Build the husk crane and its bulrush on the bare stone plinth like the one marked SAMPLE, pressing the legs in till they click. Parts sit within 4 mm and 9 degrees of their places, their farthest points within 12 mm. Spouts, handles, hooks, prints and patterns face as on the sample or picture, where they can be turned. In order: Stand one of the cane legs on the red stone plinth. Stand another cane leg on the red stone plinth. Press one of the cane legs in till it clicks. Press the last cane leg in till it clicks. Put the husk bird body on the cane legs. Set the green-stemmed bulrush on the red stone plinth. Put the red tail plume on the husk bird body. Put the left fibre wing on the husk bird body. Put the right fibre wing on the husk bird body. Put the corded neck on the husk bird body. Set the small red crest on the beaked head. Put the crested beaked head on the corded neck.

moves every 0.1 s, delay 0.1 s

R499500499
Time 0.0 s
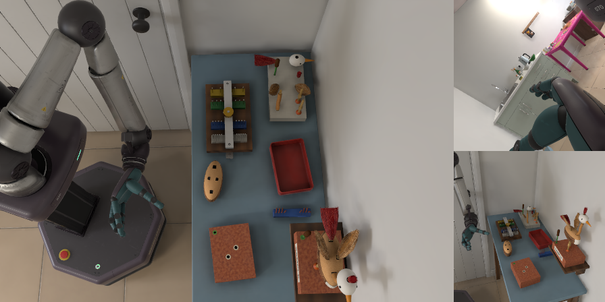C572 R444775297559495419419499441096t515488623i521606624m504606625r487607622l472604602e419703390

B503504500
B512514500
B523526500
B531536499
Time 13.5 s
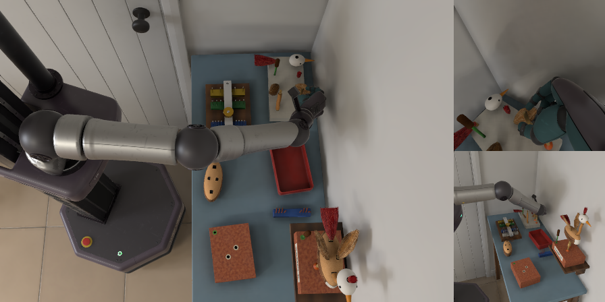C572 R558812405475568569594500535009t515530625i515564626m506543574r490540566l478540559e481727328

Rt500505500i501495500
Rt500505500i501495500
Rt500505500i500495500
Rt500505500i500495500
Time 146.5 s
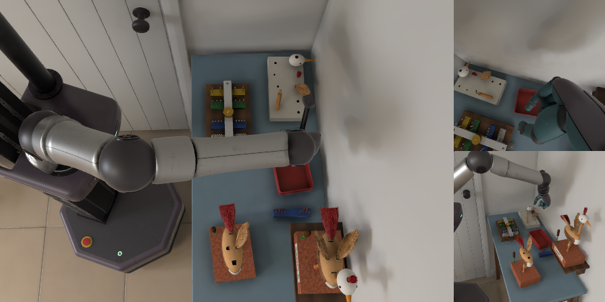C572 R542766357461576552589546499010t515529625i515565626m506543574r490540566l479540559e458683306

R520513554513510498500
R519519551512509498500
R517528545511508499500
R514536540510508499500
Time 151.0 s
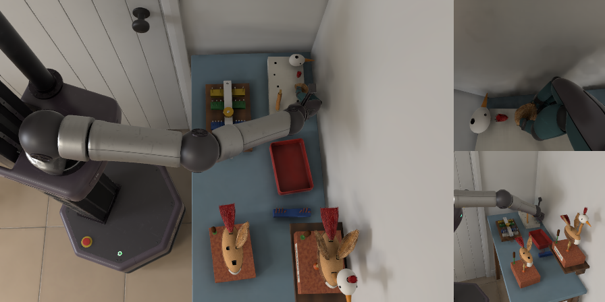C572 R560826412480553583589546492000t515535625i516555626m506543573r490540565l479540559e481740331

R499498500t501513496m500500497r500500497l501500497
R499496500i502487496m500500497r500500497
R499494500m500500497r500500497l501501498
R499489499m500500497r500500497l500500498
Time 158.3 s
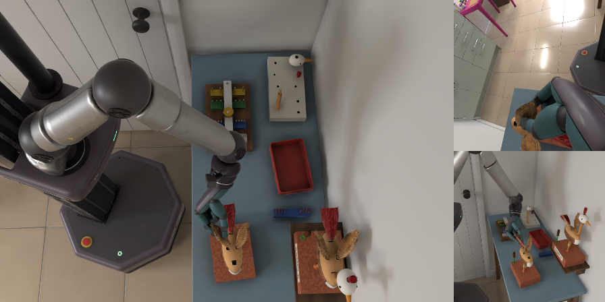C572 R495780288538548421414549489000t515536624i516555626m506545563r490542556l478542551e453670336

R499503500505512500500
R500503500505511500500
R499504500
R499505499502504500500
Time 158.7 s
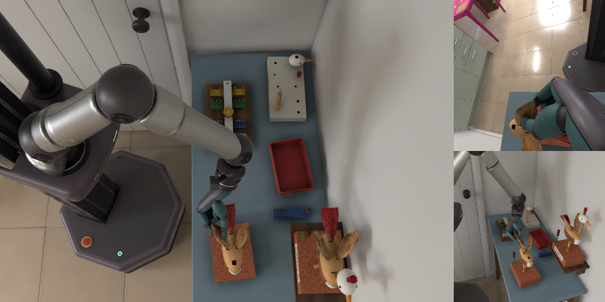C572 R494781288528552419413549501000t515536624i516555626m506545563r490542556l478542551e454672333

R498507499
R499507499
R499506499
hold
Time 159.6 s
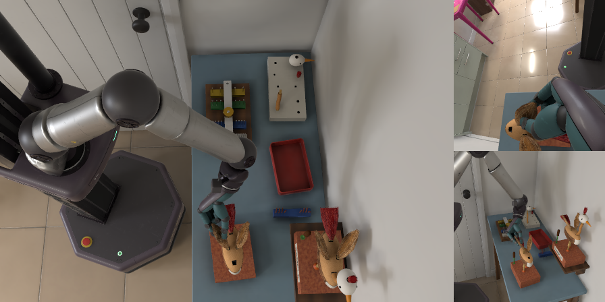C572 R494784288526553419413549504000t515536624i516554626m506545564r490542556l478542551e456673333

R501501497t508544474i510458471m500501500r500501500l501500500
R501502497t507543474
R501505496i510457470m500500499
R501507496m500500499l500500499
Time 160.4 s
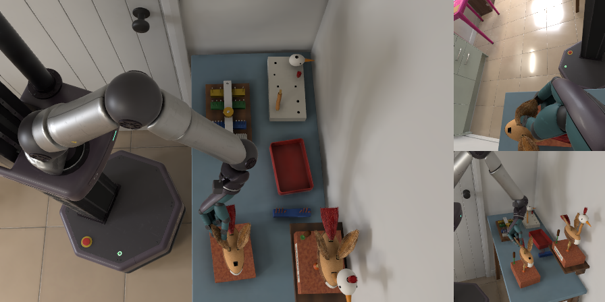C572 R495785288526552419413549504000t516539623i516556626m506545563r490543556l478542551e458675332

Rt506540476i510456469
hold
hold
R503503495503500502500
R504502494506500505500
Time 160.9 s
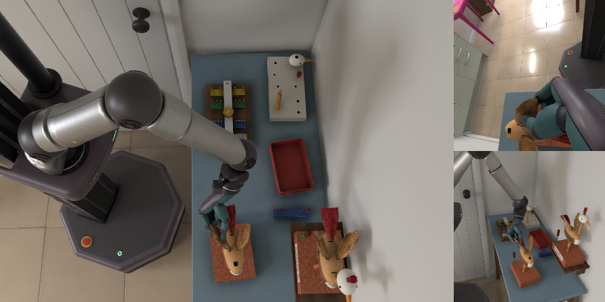C572 R495785287526552419413549504000t516539623i516556626m506545563r490543556l478542551e458675332

R506502492509500507500
R505503492510500507500
R504505494507500505500
R502506496
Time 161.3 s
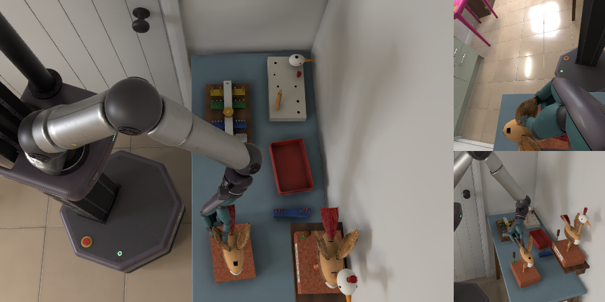C572 R496785286522561423410543508000t516539623i516556626m506545563r490543556l478542551e458675328

R501506497t506539477i511455468
hold
hold
hold
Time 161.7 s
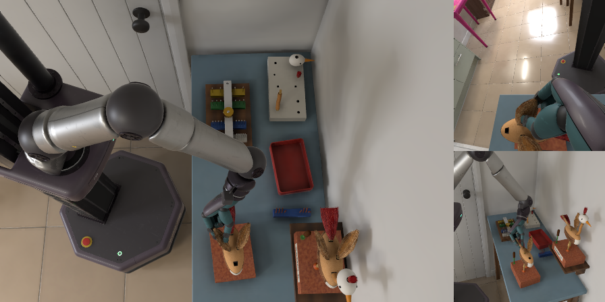C572 R496786286521562424409541508000t516540623i516556626m506545563r490543556l478542551e458676327

R501506497
R501508497
R501510497
R500511497
R500511497
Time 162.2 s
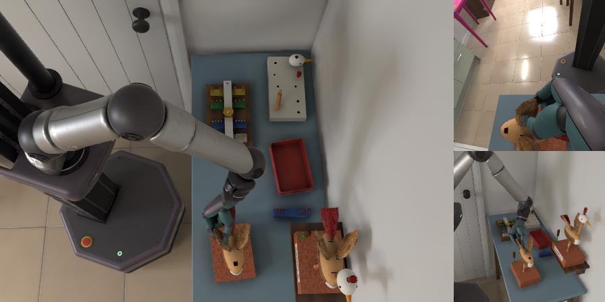C572 R496787286521562424409541508000t515540623i516556626m506545563r490543556l478542551e459677327

R501510497
R501509497t506540475i510455469
hold
hold
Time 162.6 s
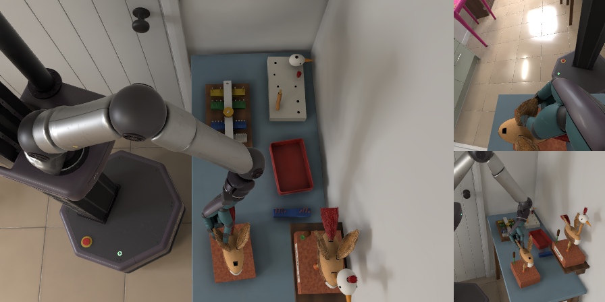C572 R496788286521562424409541508000t516540623i516557626m506545563r490543556l478541551e460678327

hold
R500504498t504530484i507463480
R499501499t501511496i502486495
R499500499t500499500i500501500
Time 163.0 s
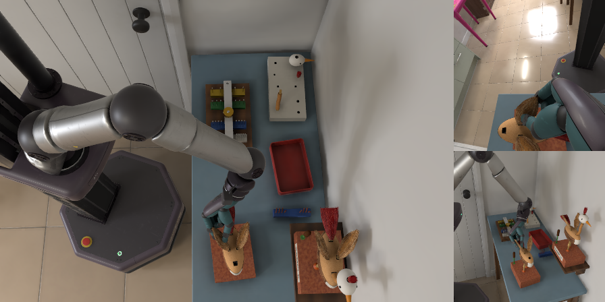C572 R496789286521562424409541508000t517541622i516558626m506545563r490543556l478541551e459677327

R498499501t500497500i500503500
R494493509t500495500i500504499
R489485521t499490501i499506499m500498503r500498503l500499504
R486479532500497500500i498506499m500499504r500499503l500499503
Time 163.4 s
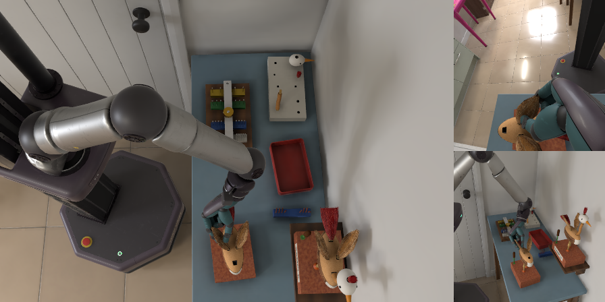C572 R495788288521562425409541508002t516536623i516562626m506545563r490543556l478541551e458676328

R486479537499494500500t499494501i499503499m500499507r500498506l501498505e483480522
R493485535497487499500m500500504r500499505l500500503
R500492530496483498500i500499500r500500504l500500503
R503497519497486498500m500500502r500500502l500500503
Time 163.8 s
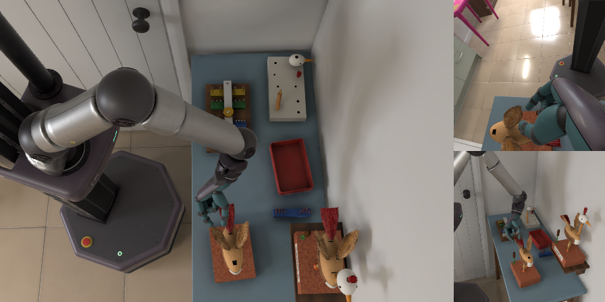C572 R492782299528561426409541500011t515529624i515566625m507544569r490541563l478540556e453670336

R502499510r500500502l500500502
Ri500499500m500500502
R499499500500499500500m500500502r500500502l501500501
Rm500500502r500499501
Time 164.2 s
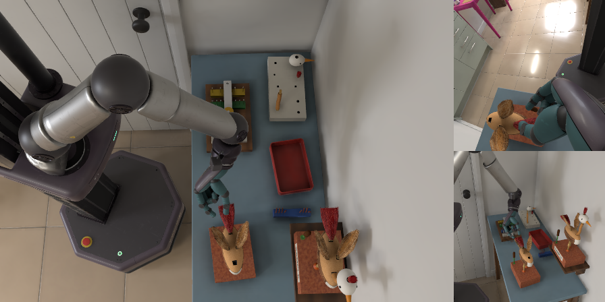C572 R494781303536559428410542490011t515529624i515566625m507543571r490541565l478540558e452669337

Rm500500502
R501500504499495499500m500500502l500499501
R504500511497488499500
R507500519496481498500
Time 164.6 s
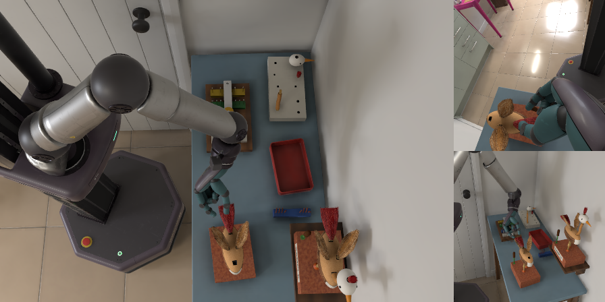C572 R494781304539558429411543486011t515529624i515565625m507543574r490540566l479539560e452669339

R508500523495478498500
R509501525495476497500
R509501525495476497500
R510501525495475497500
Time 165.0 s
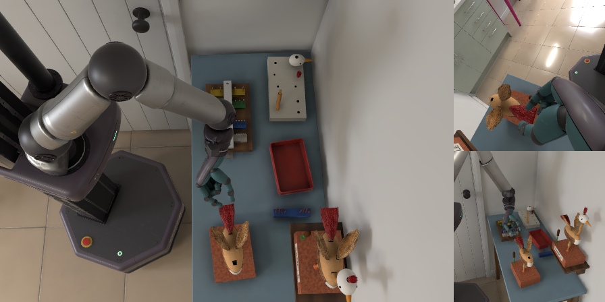C572 R498781312558553438419543461011t515529624i515565625m507543574r490540566l479539560e450668345

R510500524495475498500
R510500524495475498500
R510500524495475498500
R510500524495476497500
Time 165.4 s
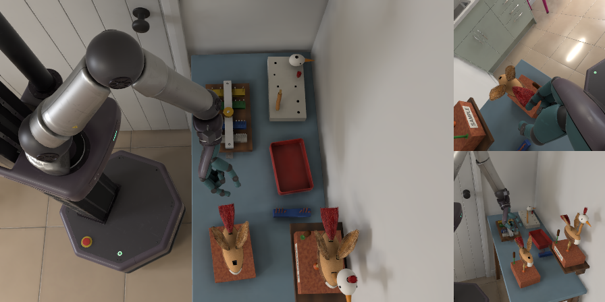C572 R503782321574548453434542438011t515529624i515565625m507543574r490540566l479539560e449668350

R510500524495476497500
R511500523495476497500
R511500523494475498500
R511500524494475498500
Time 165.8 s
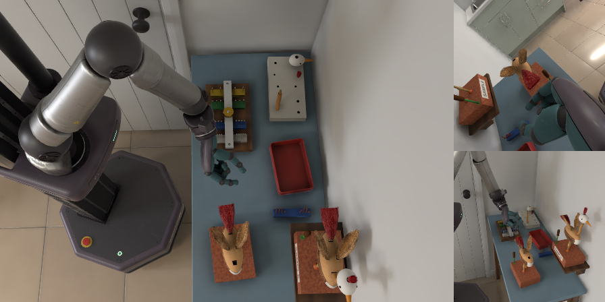C572 R507782329585544472454540421011t515529624i515565625m507543574r490540566l479539560e448668355

R511500523495475497500
R511500523495475497500
R512500523495475497500
R512500524495475498500
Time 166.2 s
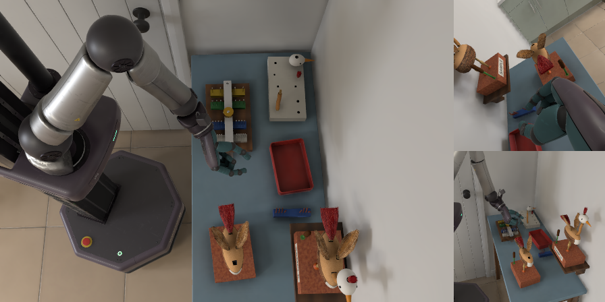C572 R511782338591540494479535409011t515529624i515565625m507543574r490540566l479539560e448669358

R512500523495475498500
R512500523495476497500
R512500523495475497500
R513499523495475497500
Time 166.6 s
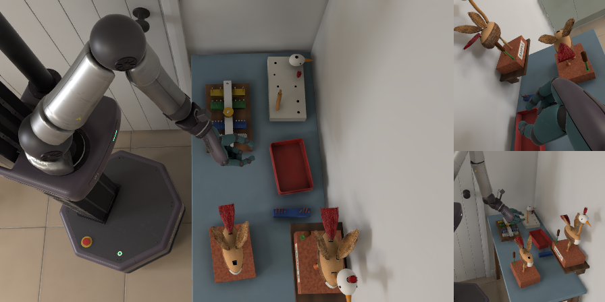C572 R516782346591538517505530405011t515529624i515565625m507543574r490540566l479539560e450671359

R513499523495475497500
R513499523495475497500
R513499523495476497500
R513499523494475498500
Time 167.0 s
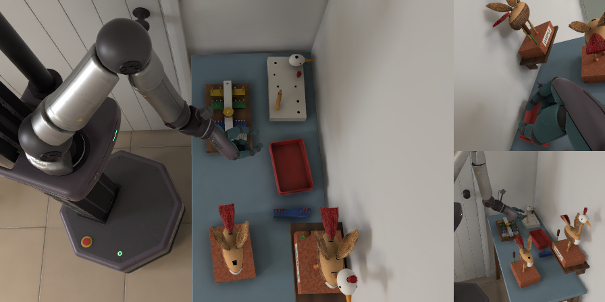C572 R520782355584537539532524408011t515529624i515565625m507543574r490540566l479539560e452672357

R514499523494475498500
R514500523494475498500e508506494
R514501524495475497500
R514503524495475497500
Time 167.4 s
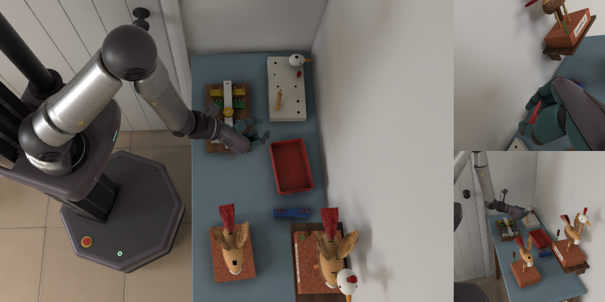C572 R524782363572538558556517419011t515529624i515565625m507543574r490540566l479539560e455674355

R514505524495475497500
R515507524495475498500
R515510524495476498500
R515512524495476498500
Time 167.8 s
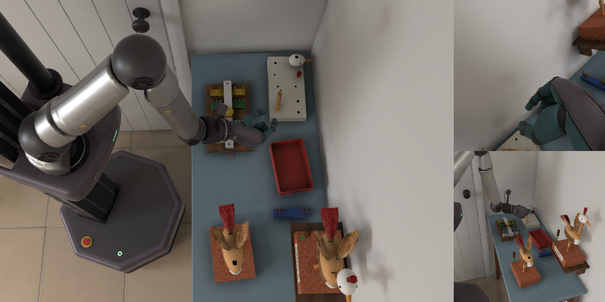C572 R529784372554540573577512437011t515529624i515565625m507543574r490540566l479539560e459678352

R515515524495475497500
R515516524495475497500e517522494
R515517524494475497500
R515517525494475498500
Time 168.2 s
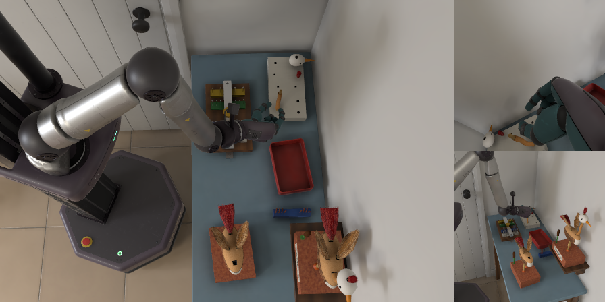C572 R533790381534543583591506459011t515529624i515565625m507543574r490540566l479539560e465684349

R515517525494475498500
R515518525495476498500
R515518526495476497500
R512521526496479498500
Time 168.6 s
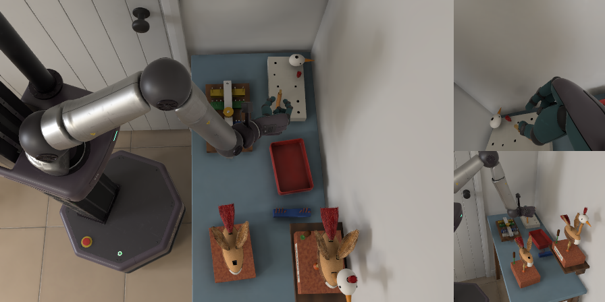C572 R538796389512548587599502485011t515529624i515565625m507543574r490540566l479539560e470692348

R509526527496484498500
R505525523498490499500
hold
R500507507
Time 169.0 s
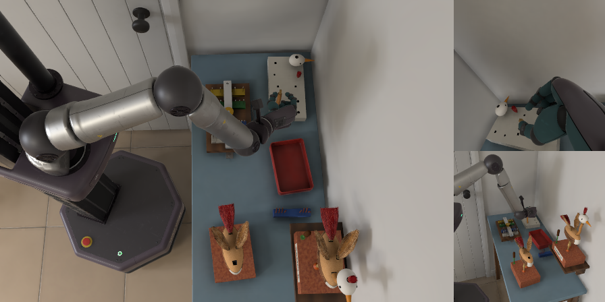C572 R540804397500551586600500500011t515529624i515565625m507543574r490540566l479539560e474701349

hold
hold
hold
R498506504499502499500e501505508
R498512509499503498500e502509512
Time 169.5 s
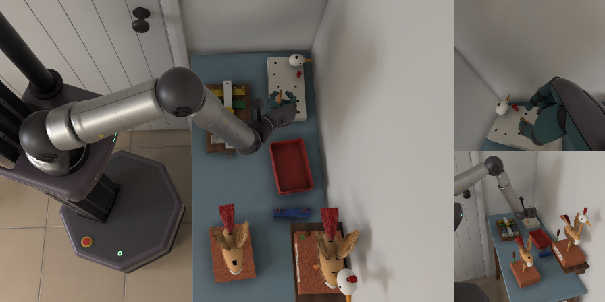C572 R540804398500551586600500500011t515529624i515565625m507543574r490540566l479539560e474702350

R497516512
R498514511500502499500
R498509507
hold
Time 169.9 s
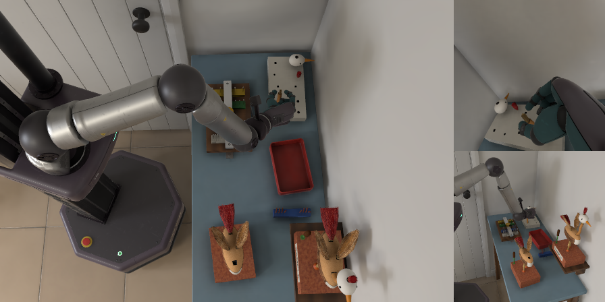C572 R540809401502551586600499498011t515529624i515565625m507543574r490540566l479539560e475706353

hold
hold
R499500499t500504500i500496500
hold
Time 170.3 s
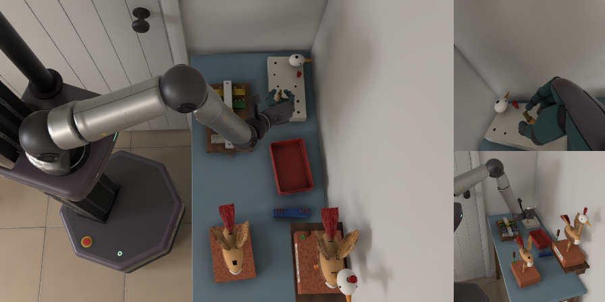C572 R540810402503551586600499497010t515529624i515564625m507543574r490540566l479539560e475706353

Ri500496500
R499500499t500503500i501495500
Rt500503500
Rt500503500i501495500
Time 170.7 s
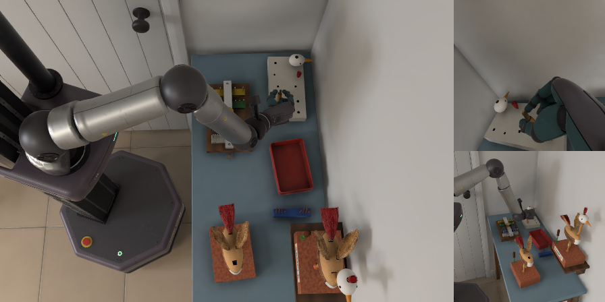C572 R540810402503551586600499497002t515534624i516559625m507543574r490540566l479539560e475706353

Rt500503500i500495500
Rt500503500i500495500
Rt499503500i500495500
Rt500501500i501497499
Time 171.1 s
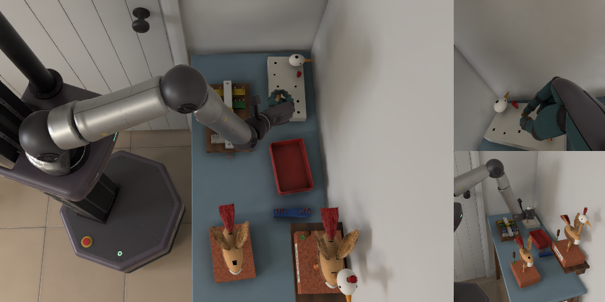C572 R540810402503551586600499497000t515536624i516555626m507543574r490540566l479539560e475706353

Rt500506498i501493497m500500499r500501498l500500498
R499498500t501510496i502489495m500500497r500500497l501500497
R498496500t501512496i501491496
R498494500i501492496m500500497r500500497l501501497
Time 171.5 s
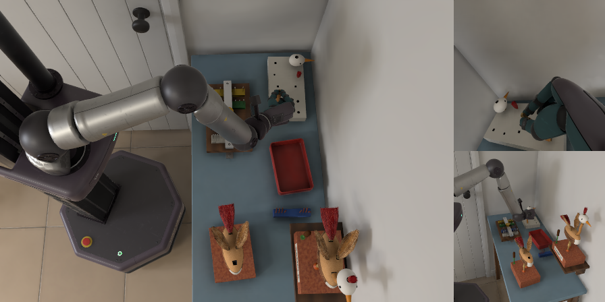C572 R540810402503551586600499497000t515535624i517551625m507543572r491540563l479539557e475706353

R498489500t501512496i501493496m500500497r500500497
R499485500m500500497l500500498
R499481499t502512496m500500497r500500497l500500498
R499478499
